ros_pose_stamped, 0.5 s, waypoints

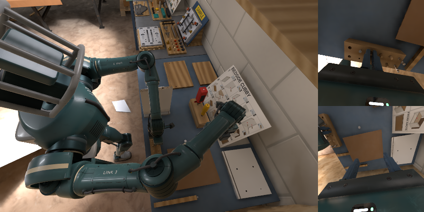R 603 -141 1093, -1 -4 -100, 100 4 -1, 70. L 372 -39 869, 0 0 -100, 1 -100 0, 7. Base. Camera 331 -328 1712, 9 53 -85, 99 -16 1
right_pose: {position: {x: 0.6032, y: -0.1414, z: 1.0934}, orientation: {x: 0.692, y: 0.721, z: -0.018, w: 0.011}}
right_gripper: {position: 0.0698}
left_pose: {position: {x: 0.3715, y: -0.0386, z: 0.8690}, orientation: {x: 1.000, y: 0.004, z: -0.001, w: 0.002}}
left_gripper: {position: 0.0065}
base: {forward: 0.0000, left: 0.0000, turn_left: 0.000}

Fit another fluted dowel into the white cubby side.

right_pose: {position: {x: 0.6029, y: -0.1415, z: 1.0932}, orientation: {x: 0.692, y: 0.721, z: -0.019, w: 0.011}}
left_pose: {position: {x: 0.3714, y: -0.0386, z: 0.8785}, orientation: {x: 1.000, y: 0.003, z: -0.001, w: 0.002}}
left_gripper: {position: 0.0002}
base: {forward: -0.0001, left: 0.0000, turn_left: 0.000}
